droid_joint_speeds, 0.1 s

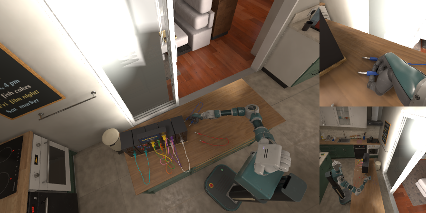R joints 63 53 -82 92 -124 30 -111, 627 -140 850, 7 55 -84, 99 -12 0, 4, tips 17 32 107, 18 58 109, 6 44 74, -10 40 66, -21 39 60. Torso joints 683. Base. Camera 279 407 2213, 45 -29 -84, -71 -69 -14

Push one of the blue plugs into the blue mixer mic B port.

[-0.01, -0.01, 0.00, -0.01, -0.01, -0.01, 0.00, 1.00, 0.009, 0.050, -0.018, 0.021, -0.047, -0.016, -0.002, 0.002, -0.024, 0.001, 0.000, -0.019, -0.001, -0.002, -0.017, 0.000, 0.000, 0.000, 0.00]
